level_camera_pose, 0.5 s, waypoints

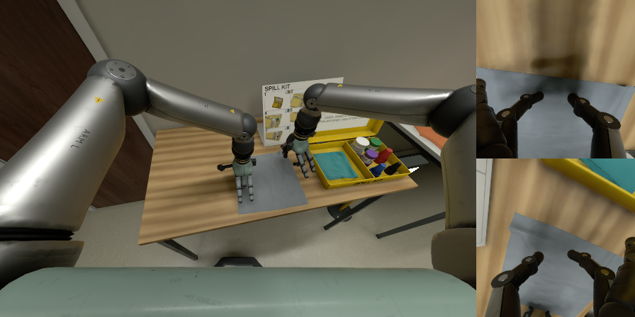R 237 571 439, 0 100 0, 60 0 -80, 38, tips 0 -28 145, 23 102 129, 0 27 147, -23 102 130. L 15 610 357, 0 100 -1, -15 1 99, 38, tips 0 29 145, 23 -102 129, 0 -27 146, -23 -102 130. Base. Head 0 52. Camera 641, 0 79 61, 100 0 0
R559643360500600500560500420038t500500500i500500500m500500500r500500500 L504653339500600499485501599038t500500500i500500500m500500500r500500500 B500500500 E500500

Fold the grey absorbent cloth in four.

R562649350500600500518500402038t500501500m500499500 Lt500499500i500500501m500501500r500499499
